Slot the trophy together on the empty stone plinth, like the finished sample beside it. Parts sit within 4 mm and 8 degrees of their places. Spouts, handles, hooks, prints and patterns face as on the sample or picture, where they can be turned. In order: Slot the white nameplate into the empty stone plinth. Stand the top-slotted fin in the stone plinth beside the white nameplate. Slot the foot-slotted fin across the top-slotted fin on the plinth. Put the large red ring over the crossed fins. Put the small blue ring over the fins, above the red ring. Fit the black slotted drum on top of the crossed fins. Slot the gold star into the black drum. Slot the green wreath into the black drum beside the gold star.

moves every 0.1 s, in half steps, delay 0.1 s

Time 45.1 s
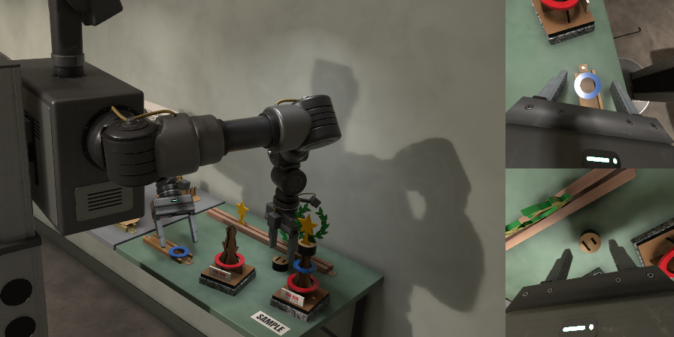C523 R536699578500600500557500418068e541592529 L467702583527576441409500458080e411633671

L498532500
L500524500
L500514500
hold
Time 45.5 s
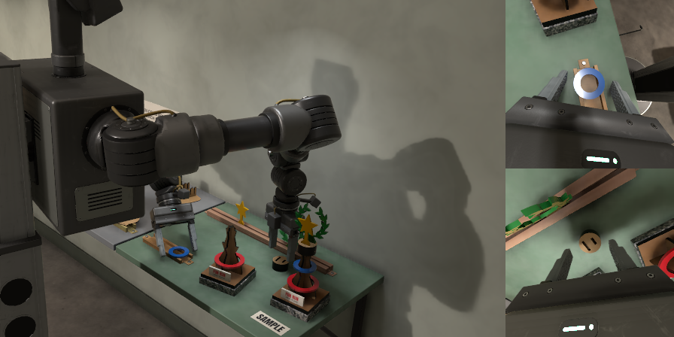C523 R536699578500600500557500418068e541592529 L467707583527576441409500458080e410636670

hold
L500498500500500500471
hold
hold
hold
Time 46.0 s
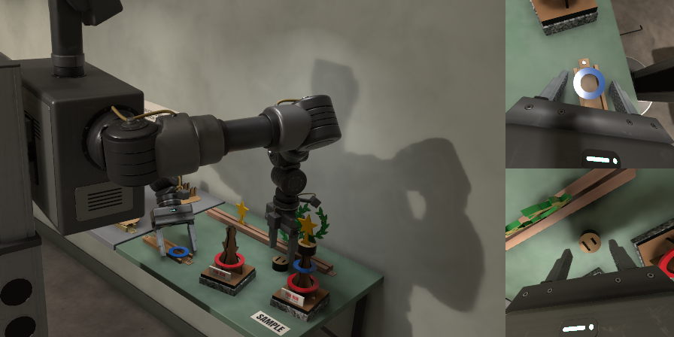C523 R536699578500600500557500418068e541592529 L467707583527576441409499458063e410636670

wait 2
L500498500
L500486500
L502468500
L505432497500498500500
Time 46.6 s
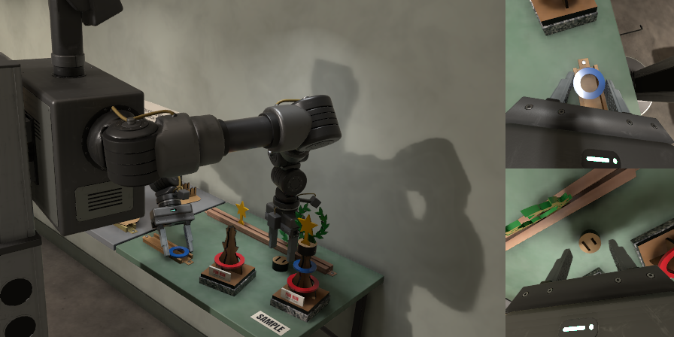C523 R536699578500600500557500417068e541592529 L467707583527577442409500458056e411636670

L512390492
L519392486500494500500e543426509
L539398471500488502500
L560412459502482502500
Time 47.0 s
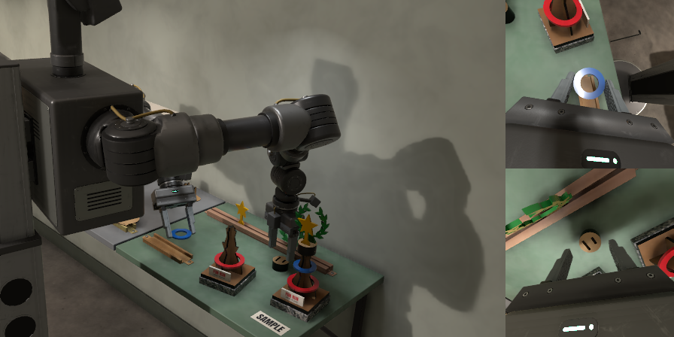C523 R535699578500600500557500418068e541592529 L470687581529577443411500454055e419621672

L574426450502478500500
L584438442500474500500
L589448439500472500500
L590456439500472498500
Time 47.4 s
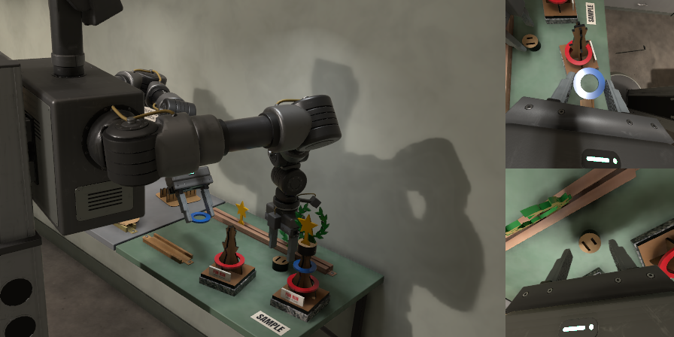C523 R536699578500600500557500417068e541592529 L484673572536577448418499443055e435613665

L586464442498474498500
L562486456498480498500e557482445
L536508473498486498500
L516516491
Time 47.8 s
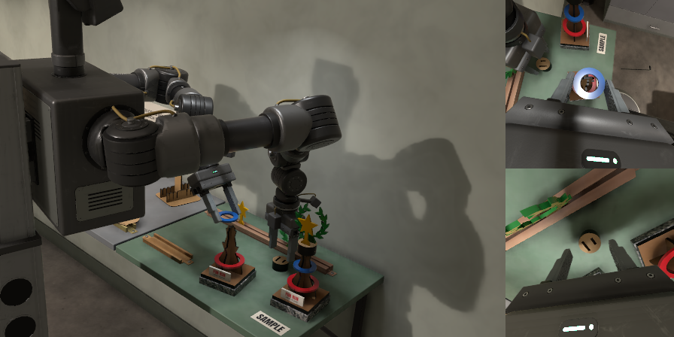C523 R536699578500600500557500418068e541592529 L501667560546577455430500428055e452608650

L504514499500498500500
hold
hold
hold
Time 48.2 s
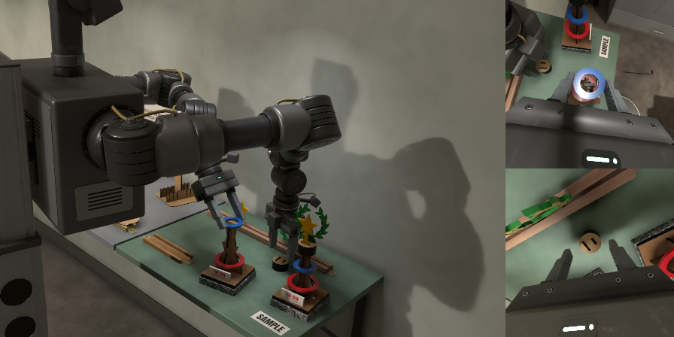C523 R536699578500600500557500418068e541592529 L502669559547577456432500427055e453609649

hold
hold
hold
hold
R500518500 L500518500
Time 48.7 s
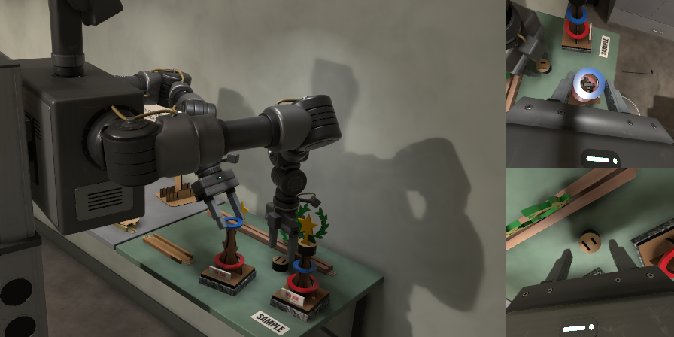C523 R536699578500600500557500417068e541592529 L502669559547577456432500427055e453609649

R502536500 L498536502500500502500
R502546500 L498556502
R502538500 L500562502
R500526500 L500552500
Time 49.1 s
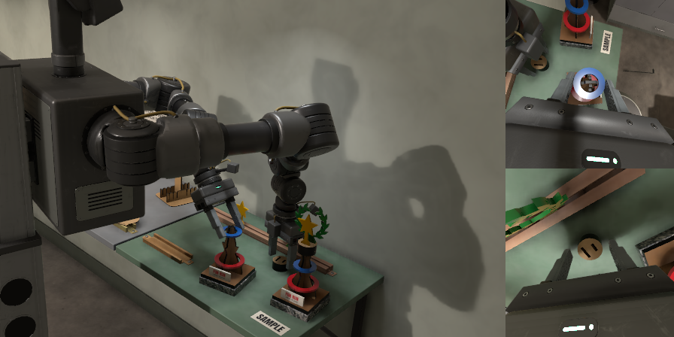C523 R536707578499600500556500417068e540598530 L502680559546577456432499427055e451618649

R498512500500500498469 L500530500
Re501508496 L498516500
L498510500500500500513
R502500500 L500504500
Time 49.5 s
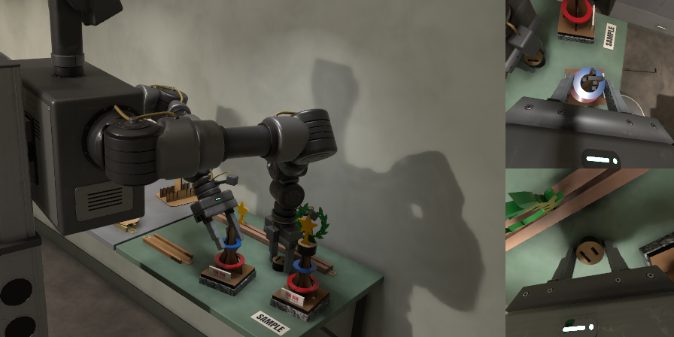C523 R536709578500600500556500417044e540600530 L502684559546577456432499427055e450622649

hold
hold
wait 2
R500498500 L500496500
R500486500 L495482503
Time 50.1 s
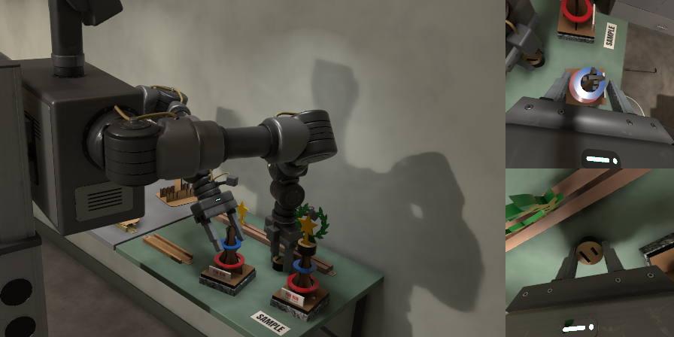C523 R536709578500600500556500417044e540600530 L502684559546577456432499427068e449622649

R498468498500502500500 L485464511500498500461
R487440493500514500500 L461454529494486507500
R472418486500532502500 L437456546485474515500
R459412479500550502500 L424472558476460526500
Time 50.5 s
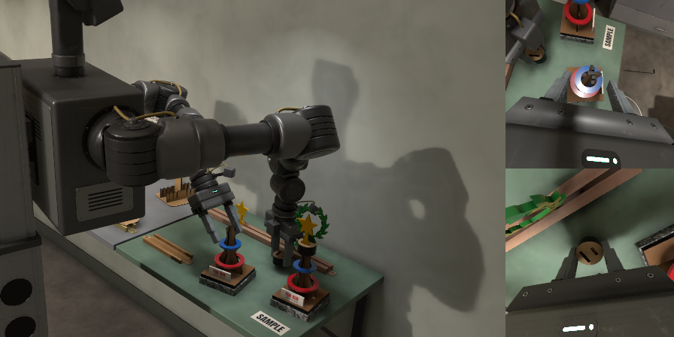C523 R534700577500600500551500414044e542593527 L497677563547577457437495423055e446616655

R449416473498564500500 L425492564471448531500e436484560
R443422470498570500500 L439502565468444534500
R443424470498572502500 L456504562468444534500
R443428470500572502500e499454484 L471504559471442533500
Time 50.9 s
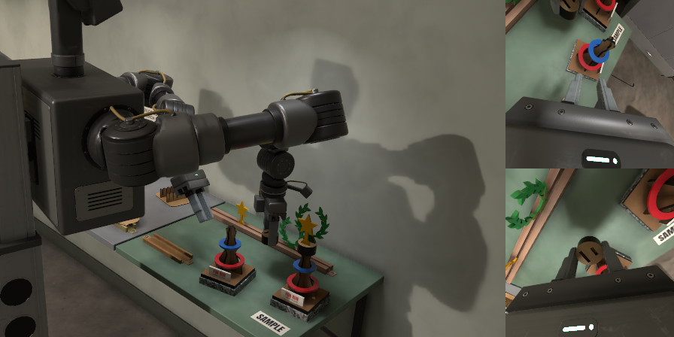C523 R524683572501600500507500400044e544584521 L483675577545578457472467410029e432614667

R443430470500572502500 L484504558471442533500
R441432469500572502500e489442494 L492502556471442533500
R443440470498572502500e484438501 L501502553471442533500
R443456470498572502500e482452506 L509502553469442532500
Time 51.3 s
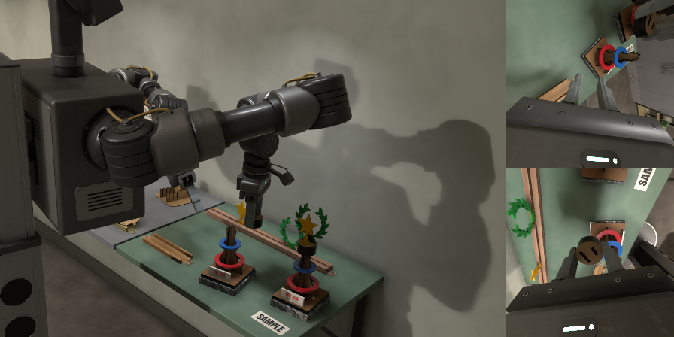C523 R512668566500600501457501410044e542572519 L480676588544580459520447418029e422613673

R447478472500566502500 L515504554469442532500
R459504479500550502500 L521504554471442531500
R474522486500534502500 L526502552473440531500
R487522493 L530502549473440531500
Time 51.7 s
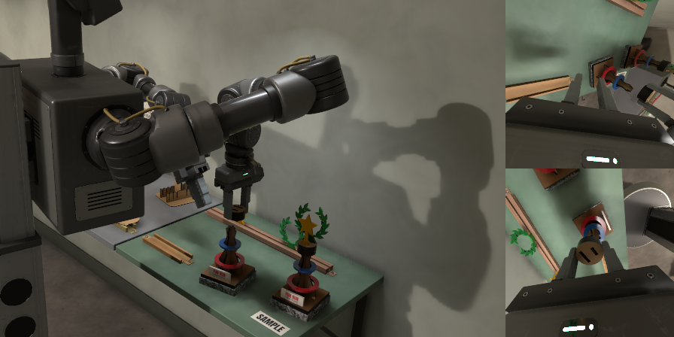C523 R503664561500600500426500433044e541570520 L483676598543581460558441443029e417612675

R495514497500506500500 L534502550471440531500
R500506500 L537502549471440529500
L541504549473440529500e509494498
L545502548473440529500e515492495
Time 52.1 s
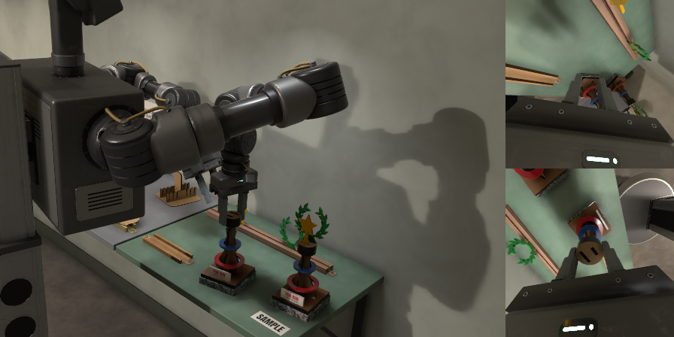C523 R501668560500600500421500439044e541573522 L490677609541582462586451487029e416611676

L545502546473440529500e518496494
L547502547473440529500
L547502547474440527500
L545502546474440527500
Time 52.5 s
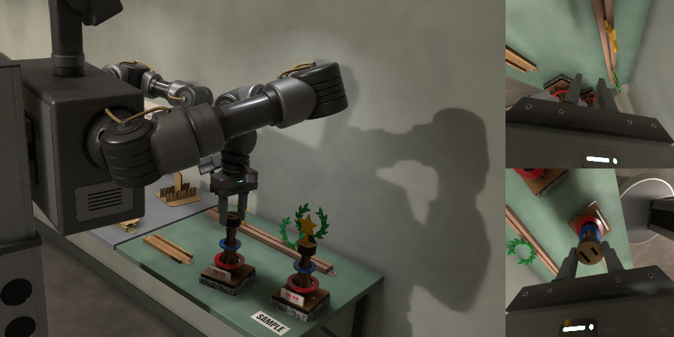C523 R502668560500600500421500439044e541573522 L500678619540584463590473534029e419611675

L542506544476444526500
L532516533484458519500
L522524521489472512500
L510522510494484507500
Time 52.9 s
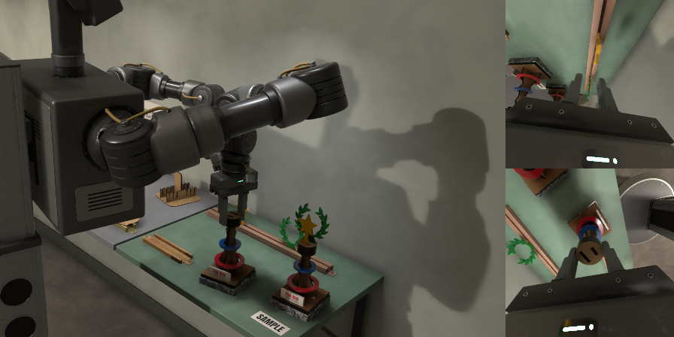C523 R502668560500600500421500439044e541573522 L509680628538585464571498570029e425613671

L503512505
L500506500
hold
hold
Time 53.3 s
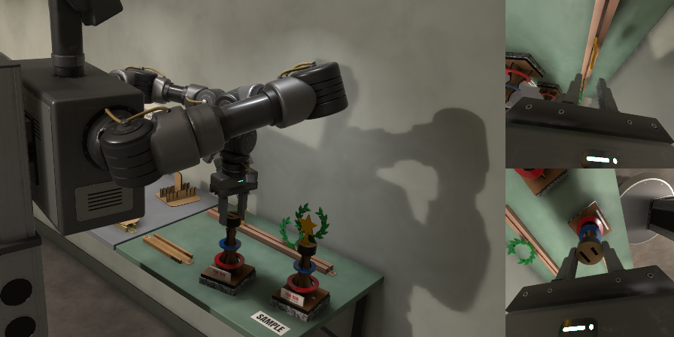C523 R502668560500600500421500439044e541573522 L510683629538585465567500574029e425614671

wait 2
R498502500
R498506500
R498508500
R500508502
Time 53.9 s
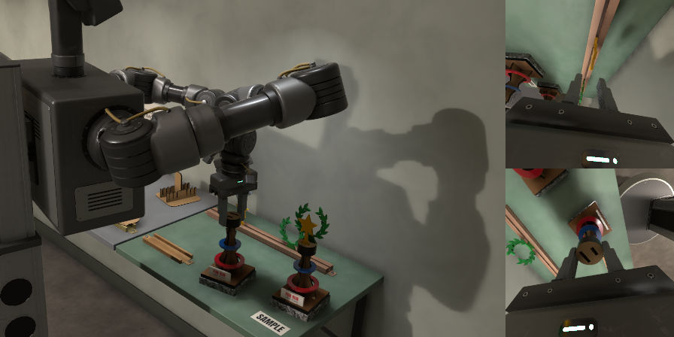C523 R501668560500600500421500439044e541573522 L510683629538585465568500574029e425614671

R500508500
R500508500
R500508500
R500508500
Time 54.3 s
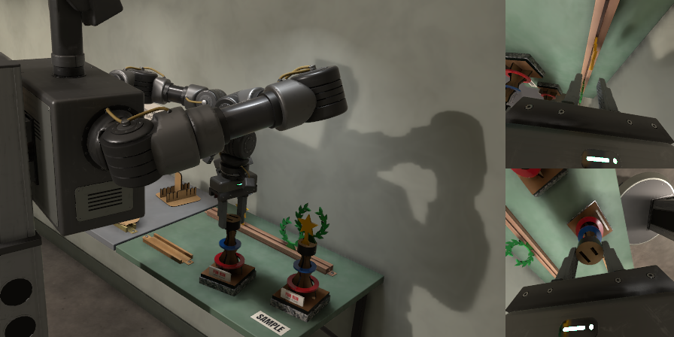C523 R501670560500600500421500439044e541575523 L510683629538585465568500574029e425614671

R500510500
R500512500
R500512500
R500510500
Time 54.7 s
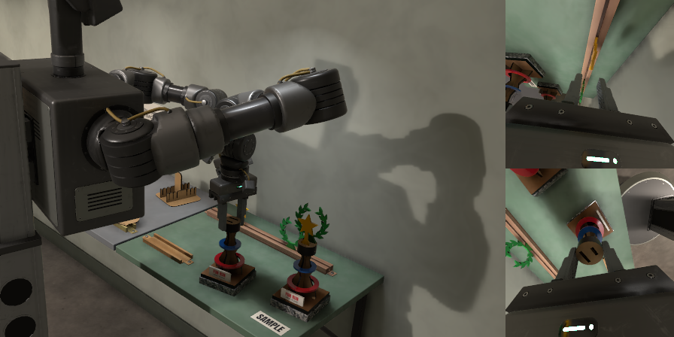C523 R501672560500600500421500439044e541577523 L510682629538585465568500574029e425614671

R500508500500498500500
R500508500
R500508500500500500500
hold
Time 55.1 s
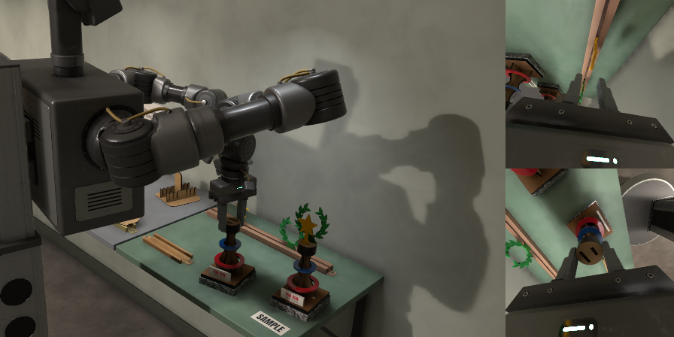C523 R501672560500600500421500438044e541577523 L510682629538585465568500574029e425614671

hold
R500504500 L500522500
R500502500500500500513 L498544500
R500500500 L498554500
L500546502
